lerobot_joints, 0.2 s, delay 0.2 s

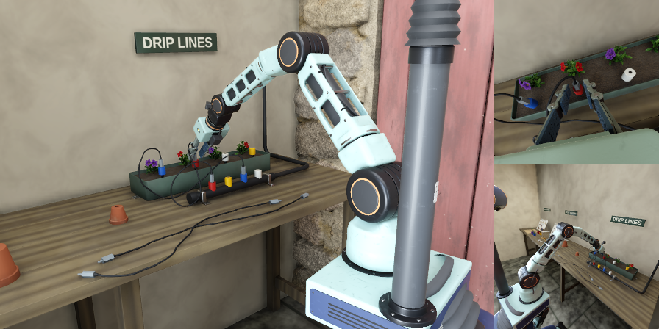R joints 16 38 4 82 -11 14 8, 781 -174 128, 71 -17 -69, -22 -98 2, 32. Torso joints 243. Base. Camera -280 740 471, 65 -71 -27, -75 -67 -2
{"j1.pos": 15.7, "j2.pos": 37.5, "j3.pos": 4.2, "j4.pos": 82.1, "j5.pos": -10.7, "j6.pos": 13.9, "j7.pos": 8.0, "grip.pos": 24, "t1.pos": 243.2, "forward.pos": 0.0, "left.pos": 0.0, "turn_left.pos": 0.0}

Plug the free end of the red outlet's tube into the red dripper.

{"j1.pos": 12.7, "j2.pos": 31.9, "j3.pos": 0.8, "j4.pos": 86.9, "j5.pos": -5.1, "j6.pos": 14.5, "j7.pos": 2.2, "grip.pos": 24, "t1.pos": 243.8, "forward.pos": 0.0, "left.pos": 0.1, "turn_left.pos": 0.0}
